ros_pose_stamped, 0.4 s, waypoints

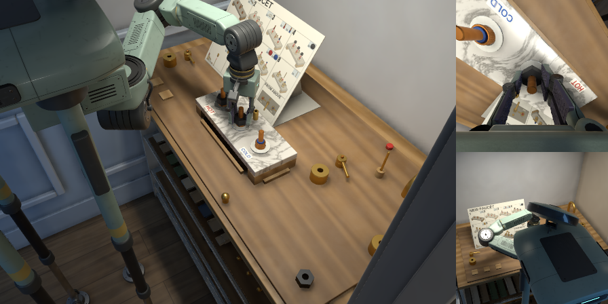R 519 -61 100, 0 0 -100, -66 75 0, 33. Base. Camera 80 -755 838, 34 59 -73, 87 -50 0
pose: {position: {x: 0.5187, y: -0.0606, z: 0.1003}, orientation: {x: -0.356, y: 0.935, z: -0.001, w: 0.000}}
gripper: {position: 0.0331}
base: {forward: 0.0000, left: 0.0000, turn_left: 0.000}

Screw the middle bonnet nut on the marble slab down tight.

pose: {position: {x: 0.5199, y: -0.0600, z: 0.1002}, orientation: {x: 0.112, y: 0.994, z: -0.001, w: 0.000}}
gripper: {position: 0.0000}
base: {forward: 0.0000, left: -0.0002, turn_left: 0.000}
